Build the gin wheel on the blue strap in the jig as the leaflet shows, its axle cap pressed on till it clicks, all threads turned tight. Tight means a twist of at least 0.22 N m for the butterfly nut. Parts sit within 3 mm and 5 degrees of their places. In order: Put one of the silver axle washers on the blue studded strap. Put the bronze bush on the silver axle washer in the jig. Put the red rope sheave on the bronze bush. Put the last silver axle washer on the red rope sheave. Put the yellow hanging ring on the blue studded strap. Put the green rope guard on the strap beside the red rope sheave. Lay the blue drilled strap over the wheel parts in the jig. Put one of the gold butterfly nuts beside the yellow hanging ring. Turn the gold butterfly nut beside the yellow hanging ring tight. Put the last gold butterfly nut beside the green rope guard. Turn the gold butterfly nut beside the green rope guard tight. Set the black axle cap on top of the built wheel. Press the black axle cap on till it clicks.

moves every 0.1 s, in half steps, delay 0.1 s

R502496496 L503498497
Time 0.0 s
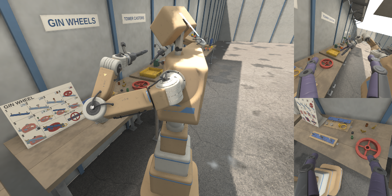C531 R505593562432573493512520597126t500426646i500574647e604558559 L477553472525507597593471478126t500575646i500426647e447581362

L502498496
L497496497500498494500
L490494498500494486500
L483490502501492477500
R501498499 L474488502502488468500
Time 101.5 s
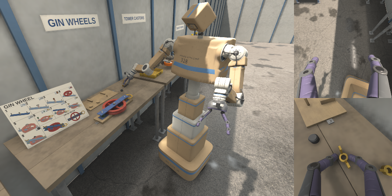C531 R425670609441576472458500591023t500480646i500520646e495612570 L579630386476584451411500545126t500575646i500426647e636624444

Rt500499500i500495500
Rt500505498i500492497
Rt500512495i500484493
Rt500518493i500477490
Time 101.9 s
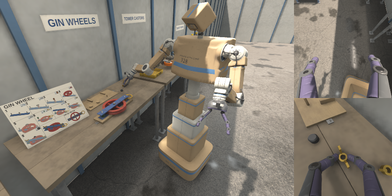C531 R425670609441576473458500591019t500482646i500517647e495612570 L579630386476584451411500545126t500575646i500426647e636624444

Rt500517493i500479490
Rt500515494i500481492
Rt500516493i500478490
Rt500514494i500480492
Rt500516493i500478490
Rt500514495i500481492
R502484501
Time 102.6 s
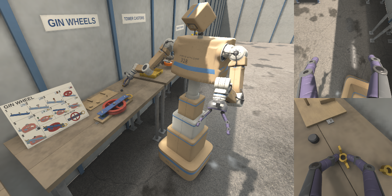C531 R425670609441576472458500591016t500483645i500516646e495612570 L579630386476584451411500545126t500575646i500426647e636624444

R502462501t500512496i500484494
R504436501t500507497i500491497
R504410499
R507402488500502500500t500509497i500488496
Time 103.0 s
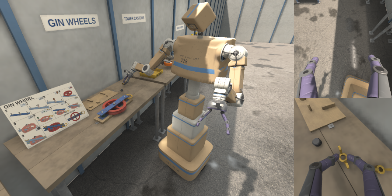C531 R426661609441576473458500591017t500483646i500517646e496613570 L578630387476584451411501545126t500575646i500426647e636624444

R515414469t500511496i500485494
R525438445499504502500t500512495i500483493
R535464422498506501500t500513495i500480492
R544484404498508501500t500515494i500478491
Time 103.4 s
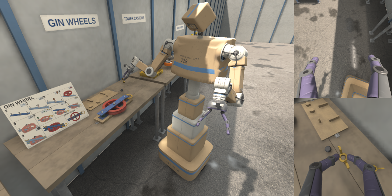C531 R429646602440576475461499592017t500484646i500517646e503618569 L579630387476584451411501545126t500575646i500426647e636624444

R549492393498508499500i500477490
R550494389498508499500t500515493
R553494386500508500500
R553494386499506502500
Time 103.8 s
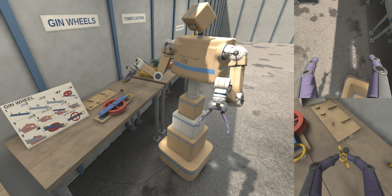C531 R438645580439576479467500594016t500484645i500517646e521626561 L579630386476584451411500545126t500575646i500426647e636624444

R551492387
R549492387498498501500
R549494387498492501500
R549494387498488501500
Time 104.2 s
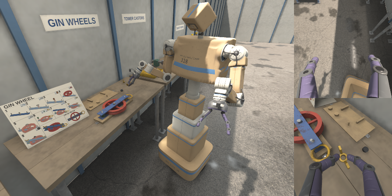C531 R449644556438576480468499595016t500484645i500517646e539633575 L579631386476584451411500545126t500575646i500426647e636624444

R550492383498486499500
R551492385498484499500
R553492388498484499500
R547492403498488499500
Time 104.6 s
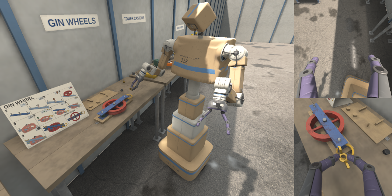C531 R459644533440576474460500592016t500484645i500517646e526628600 L579630386476584451411500545126t500575646i500426647e636624444

R534492426498490499500
R521492452
R510494480
Rt500510496i500484494
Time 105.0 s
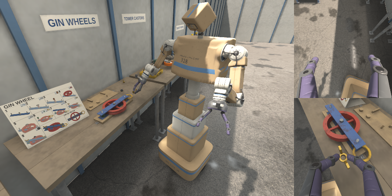C531 R465644519442576471455500589016t500484645i500517646e512623599 L579631386476584451411500545126t500575646i500426647e636624444

Rt500506498i500490496
hold
hold
Ri500490497
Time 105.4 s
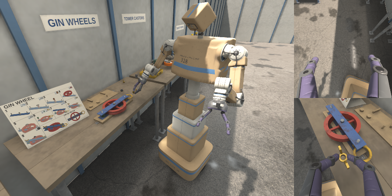C531 R465643519442576470455501589018t500483646i500517646e512623598 L579630386476584451411500545126t500575646i500426647e636624444

R499496504
hold
hold
hold
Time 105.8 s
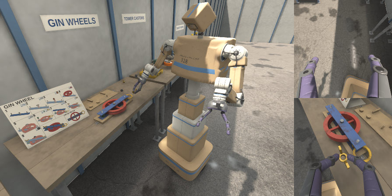C531 R465643519442576470455501589018t500483646i500517646e513623598 L579630386476584451411500545126t500575646i500426647e636624444

B501503495
B506511482
B512522463
B518531448
B521536439
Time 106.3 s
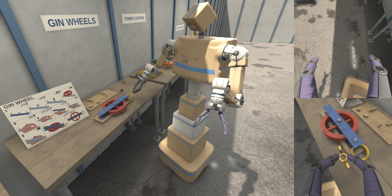C531 R465643522441576473459501591018t500483646i500517646e517623597 L572630384474584452413501549126t500575646i500426647e633624438

B522537438
B519533446
B514523461
R502498506 B507511481
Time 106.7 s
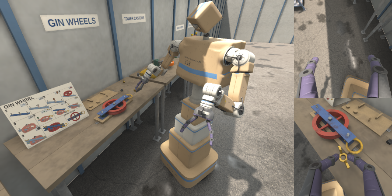C531 R469643527437576483475500597018t500483646i500517646e532623593 L551631372466584458422500563126t500575646i500426647e620624417

hold
hold
hold
hold
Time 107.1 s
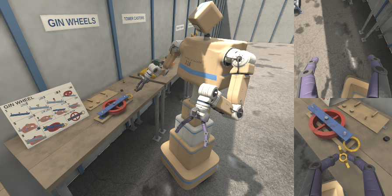C531 R469643529437576485478501598018t500483646i500517646e535623593 L547630372465584458424501566126t500575646i500426647e617624413

hold
hold
hold
R484498498500504500500
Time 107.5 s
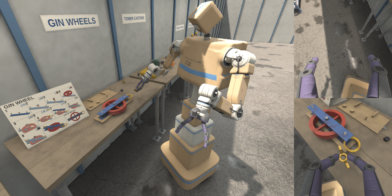C531 R469643528437576485478501598018t500483646i500517646e535623593 L547631371465584459424500565126t500575646i500426647e616624413

R460500494500508500500
R430502489500514500500
R410502487500516500500t500508498i500488496
R396500487500506502500t500509497i500486495
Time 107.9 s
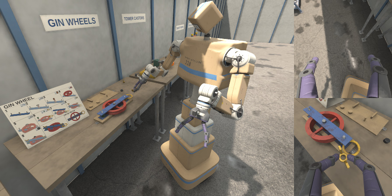C531 R461644527436576489483501599018t500483646i500517646e532624586 L547630371465584459424500565126t500575646i500426647e616624413

R396500487500496502500t500511496i500483494
R412502489500490502500t500513495i500481492
R432502491500488502500t500514494i500479491
R454510493500490502500t500516493i500477490
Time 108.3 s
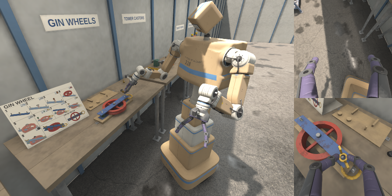C531 R441645524436576489484500599017t500483646i500517646e529625568 L547631371465584459424500565126t500575646i500426647e617624413

R472518496500494502500
R488514500
Rt500513495i500481492
Rt500508497i500488495
